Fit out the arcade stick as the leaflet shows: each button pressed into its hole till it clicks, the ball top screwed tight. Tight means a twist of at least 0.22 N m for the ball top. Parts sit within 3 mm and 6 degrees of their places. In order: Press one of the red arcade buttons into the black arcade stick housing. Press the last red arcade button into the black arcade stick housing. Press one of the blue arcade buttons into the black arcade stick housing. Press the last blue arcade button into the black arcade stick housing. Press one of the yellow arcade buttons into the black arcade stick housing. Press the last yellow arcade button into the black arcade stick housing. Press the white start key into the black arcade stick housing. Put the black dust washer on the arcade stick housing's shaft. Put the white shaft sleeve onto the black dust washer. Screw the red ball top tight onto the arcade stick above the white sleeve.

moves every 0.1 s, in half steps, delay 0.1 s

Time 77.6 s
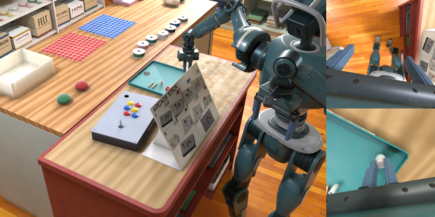C537 R535772692499600501598500520016e585669662 L583677458499600500435500576110e644654426

R429474436
R423476430500502500500e454486493
R421476429e452492492
R420478428e451498490
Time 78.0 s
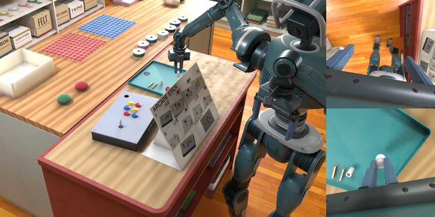C537 R520766679500600501598500519016e577664661 L583677458499600500435500576110e644654426

R420480428
R420482428
R420484428
R420484428
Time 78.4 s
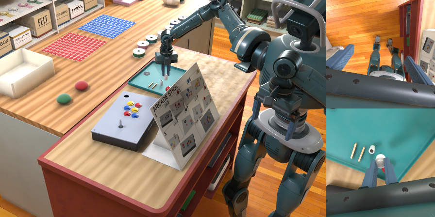C537 R503761663500600501598500519016e565664658 L583677458499600500435500576110e644654426

R418484427
R418486427
R418488427
R418488427
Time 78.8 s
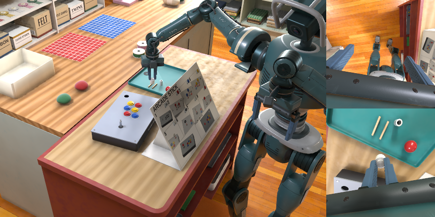C537 R486758648500600501598500519016e552668654 L583677458499600500435500576110e644654426

R418490427
R420492428
R423496433
R431500440
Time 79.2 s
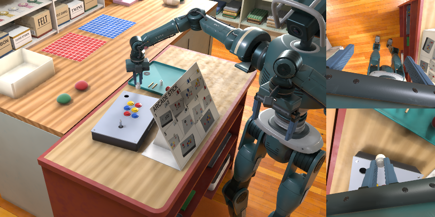C537 R469756632500600500598500519016e538676646 L583677458499600500435500576110e644654426

R449508455
R467512470
R485508487500498503500
hold
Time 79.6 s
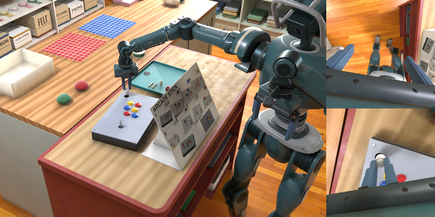C537 R458758622500600500598500518016e529683636 L583677458499600500435500576110e644654426

R500500500
hold
R500502500
R502508501
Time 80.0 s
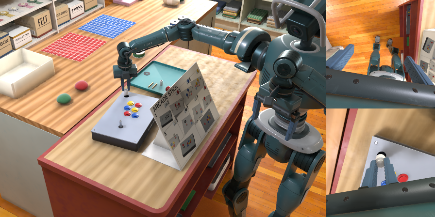C537 R457758622499600500598501519016e529683636 L583677458499600500435500576110e644654426

R503514503
R502518501
R500520500
R500524500
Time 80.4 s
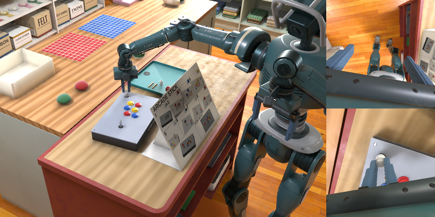C537 R458761622499600500598501519016e529684636 L583677458499600500435500576110e644654426

R502526501
R500528500
R500526500
R500516500
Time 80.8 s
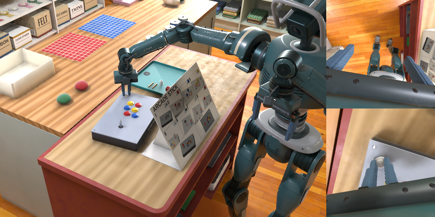C537 R458766622499600500598501519016e528686635 L583677458499600500435500576110e644654426

hold
R499512502501500498500
hold
hold
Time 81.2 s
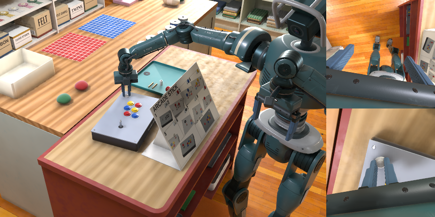C537 R458766622500600500598500519016e527686634 L584677458499600500435500576110e644654426

R499506502
R500500500
R500498500
hold
hold
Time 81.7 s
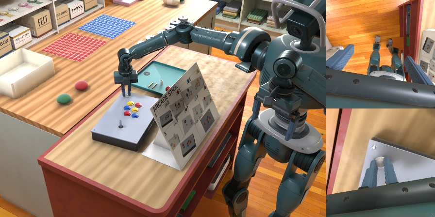C537 R458766622500600501598500519016e527686634 L583677458499600500435500576110e644654426

R499498502500500500514
R499498502500500500507
hold
hold
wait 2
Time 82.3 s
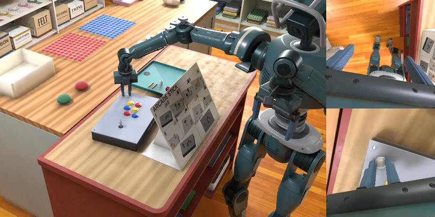C537 R458766622500600501598500519023e527686634 L583677458499600500435500576110e644654426

R500498500
R501486508
R502472520
R502462538
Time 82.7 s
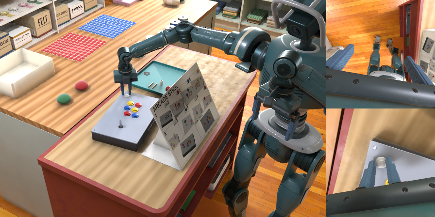C537 R458764623500600501598500519023e528686635 L583677458499600500435500576110e644654426

R502456554500500500521
R502454569
R501456577
R502460582
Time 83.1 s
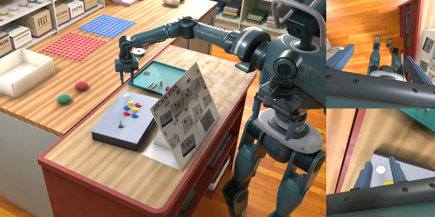C537 R458755635500600501598500519042e531682638 L583677458499600500435500576110e644654426

R503464583
R503470578
R502478572
R502494554500500500500
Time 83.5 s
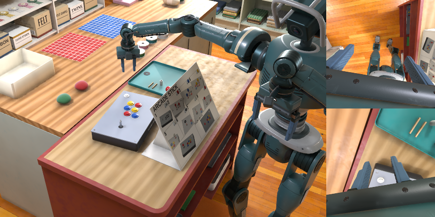C537 R459748652500600500598500519044e532680640 L583677458499600500435500576110e644654426

R500506534
R500508516
hold
hold
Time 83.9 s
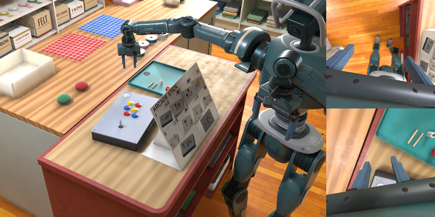C537 R459748659500600500598500519044e531682639 L583677458499600500435500576110e644654426

hold
B499499500
B492497500
B479492500
B465486500
B454481500
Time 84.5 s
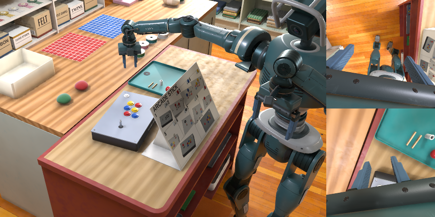C537 R461748661500600501598500519044e533682642 L585678461499600500435500576110e646654429

B447478501
B445477501
B448479500
B456482500
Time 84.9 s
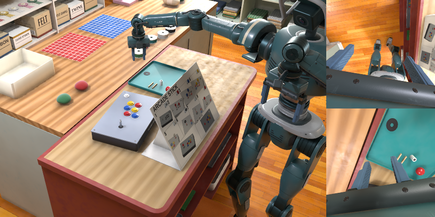C537 R471748682500600501598500519044e543681662 L596677482499600500435500576110e656654450

R498500499 B468487500
B482492500
hold
hold
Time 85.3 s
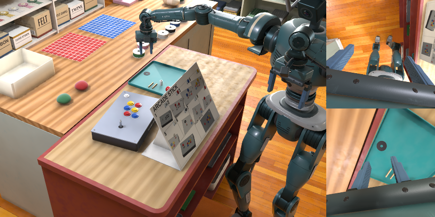C537 R479748697499600500598501519044e550682676 L603677497499600499435500576110e664654464

hold
hold
hold
hold
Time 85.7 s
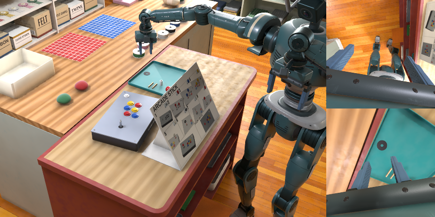C537 R478748696500600501598500519044e550682676 L603677495499600500435500576110e663654464

hold
hold
R500508500e500508500 L500508500e500508500
R500524500e500522500 L500522500e500522500
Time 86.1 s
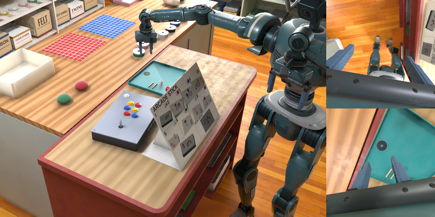C537 R479748696500600500598500519044e550682676 L603677496499600500435500576110e664654464

R500540500e500538500 L500540500e500538500
R500550500e498546499 L500550500e501548498
R500554500e498548499 L500554500e501550498
R500550500e498546499 L500550500e501548498
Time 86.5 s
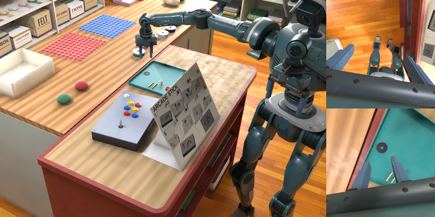C537 R479756696500600500598500519044e550688676 L603685496499600500435500576110e664661464

R500544500e500544500 L500546500e500544500
R500540500e500542500 L500542500e500542500
R500534500e502540501 L500532500e499538502
R500520500e503528503 L500518500e497526503
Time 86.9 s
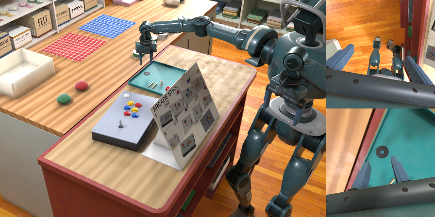C537 R479766696499600500598500519044e550698676 L603695496499600500435500576110e664671463

hold
hold
hold
hold
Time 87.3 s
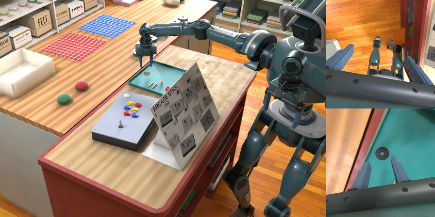C537 R479768696499600500598500519044e550701676 L603697496499600500435500576110e664674464

R500510500500484500500
R503518500500468500500
R504522501500460500500
R504522501500460500500
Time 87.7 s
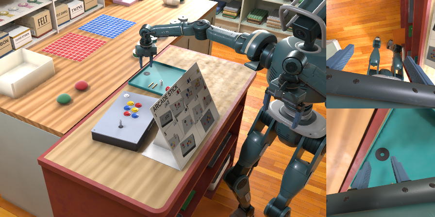C537 R479770696499600500595501530044e550702676 L603697496499600500435500576110e664674464

R504522501500460500500
R503524500498462499500
R502530501500476500500
R500536500
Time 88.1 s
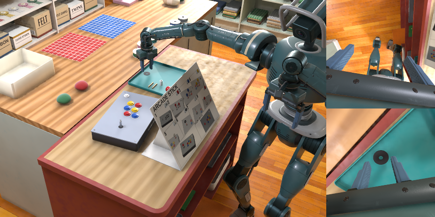C537 R480775697499600500583500556044e550703676 L603697496499600500435500576110e664674464

R500532500
R500520500
R500510500
hold
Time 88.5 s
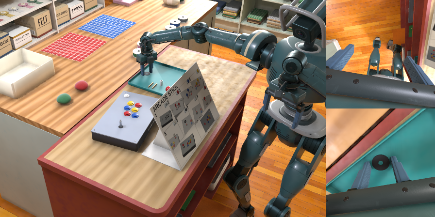C537 R479780697499600500581501559044e549705674 L603697496499600500435500576110e664674464

hold
R500504500
R500500500500500497482
hold
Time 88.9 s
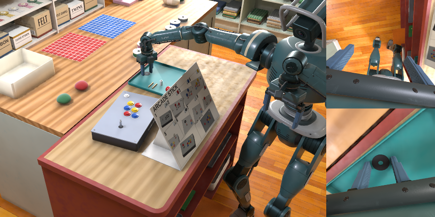C537 R480780697499600500581501559044e549705674 L603697496499600500435500576110e664674464

R500500500500500500500
hold
hold
hold
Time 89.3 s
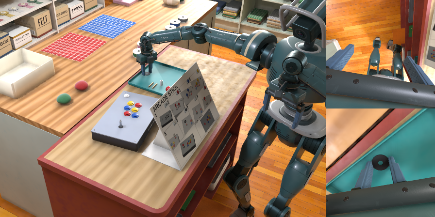C537 R480780697500600500581500559034e549706674 L603697496499600500435500576110e664674464

hold
hold
R498500499
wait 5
R500494500e500494500 L500492500e500492500
R500478500e500478500 L500478500e500478500
R500462500e502462501 L500462500e500464500
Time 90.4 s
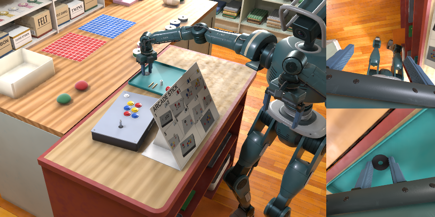C537 R479780696500600500581500559034e548705674 L603697496499600500435500576110e664674464

R500450500e502454504 L500452500e499456502
R500452500e503456503 L500452500e499456502
R500456500e502458501 L500456500e500458500
R501460498e500460500 L500458500e500460500
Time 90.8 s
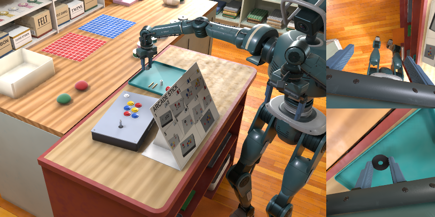C537 R479770696499600500581500559034e549696674 L603687496499600500435500576110e663665464

R500460497e500460500 L500460500e500460500
R500464500e500462500 L500464500e501462498
R500472500e497466495 L500474500e503466497
R500488500
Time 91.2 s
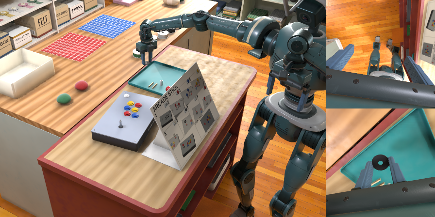C537 R479762696500600500581500559034e549688675 L603679496499600500435500576110e663657464

hold
L500500500
hold
hold
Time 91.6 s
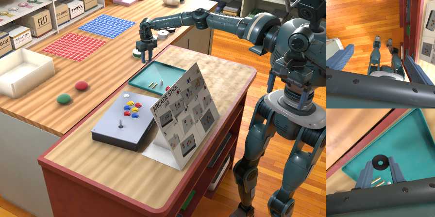C537 R479761696500600500581500559034e548686674 L603678496499600500435500576110e664654464

L500500500 B501501500
B507503500
B517507500
B529512501
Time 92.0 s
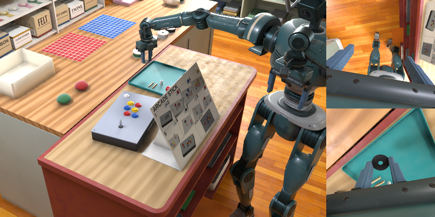C537 R479760696500600500581500559034e548686673 L603677495499600500435500576110e663654463

B540516501
B549520501
B555523501
B559524502
